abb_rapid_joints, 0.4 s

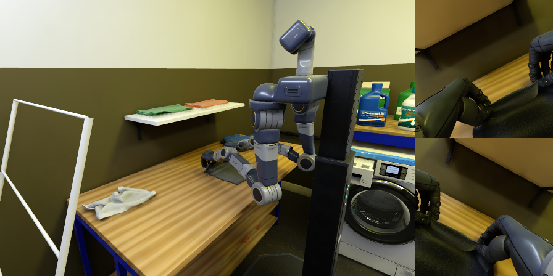R joints 18 -4 -25 103 7 -34 4, 523 -112 844, 44 23 -87, 89 0 45, 1, tips 15 37 125, 21 52 126, 2 53 127, -13 47 122, -28 49 109. L joints -44 1 20 98 -20 -37 34, 526 33 843, 44 -23 -87, -90 -1 -45, 0, tips 16 -35 124, 22 -50 126, 5 -48 126, -12 -47 122, -28 -49 110. Torso joints 580. Base. Camera -273 947 1354, 63 -72 -28, -76 -65 -3
T_ROB_R: MoveAbsJ [18.4,-4.2,-25.0,102.9,6.8,-34.4,3.9], vmax, fine, tool0;
T_ROB_R: g_MoveTo 0.7;
T_ROB_R: Set_thumb [15.3,36.6,124.6];
T_ROB_R: Set_index [20.5,51.7,125.9];
T_ROB_R: Set_middle [2.4,53.1,126.9];
T_ROB_R: Set_ring [-12.7,47.4,121.6];
T_ROB_R: Set_little [-27.6,48.9,109.4];
T_ROB_L: MoveAbsJ [-44.4,1.2,20.2,98.4,-19.7,-36.8,34.5], vmax, fine, tool0;
T_ROB_L: g_MoveTo 0.0;
T_ROB_L: Set_thumb [15.8,-35.0,123.7];
T_ROB_L: Set_index [22.5,-50.0,125.6];
T_ROB_L: Set_middle [4.5,-48.4,126.2];
T_ROB_L: Set_ring [-12.3,-46.8,121.6];
T_ROB_L: Set_little [-28.1,-48.7,109.7];
Set_torso [580.5];
Set_base [0.0,0.0,0.0];

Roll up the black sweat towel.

T_ROB_R: MoveAbsJ [16.9,-12.4,-22.0,102.9,11.1,-19.4,-3.7], vmax, fine, tool0;
T_ROB_R: g_MoveTo 0.0;
T_ROB_R: Set_thumb [19.0,66.0,111.2];
T_ROB_R: Set_index [19.4,33.9,117.8];
T_ROB_R: Set_middle [5.1,42.3,120.9];
T_ROB_R: Set_ring [-12.6,47.2,121.5];
T_ROB_R: Set_little [-27.1,49.3,109.3];
T_ROB_L: MoveAbsJ [-45.9,-5.8,16.2,98.3,-41.8,-28.3,59.0], vmax, fine, tool0;
T_ROB_L: g_MoveTo 0.2;
T_ROB_L: Set_thumb [18.1,-62.5,111.9];
T_ROB_L: Set_index [18.7,-32.1,117.0];
T_ROB_L: Set_middle [4.6,-39.3,120.4];
T_ROB_L: Set_ring [-12.3,-46.7,121.6];
T_ROB_L: Set_little [-28.0,-48.7,109.7];
